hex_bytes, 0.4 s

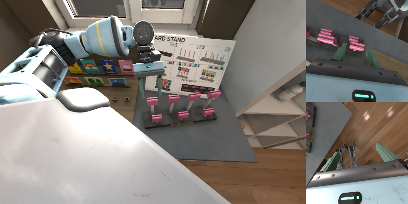R 362 195 -48, 0 100 1, 78 1 -62, 110. L -6 319 272, 11 80 -59, -99 1 -17, 60. Base. Head 38 54. Camera 482, 0 81 59, 100 0 0

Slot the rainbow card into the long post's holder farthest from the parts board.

8008008008008008000006669D059E92F704626755800800800800800
